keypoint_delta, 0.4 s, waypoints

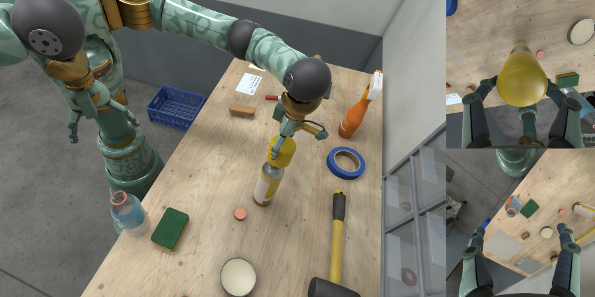R -183 317 264, 0 100 0, 92 0 40, 83, tips 0 -50 96, 0 49 97. L 139 410 308, 0 100 0, -62 0 -79, 48, tips 0 31 97, 0 -28 97. Camera 662, 3 81 59, 100 -4 0

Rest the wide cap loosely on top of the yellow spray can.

R500500500499500500500499500 L500510501509501511490501487t500481497i500527492
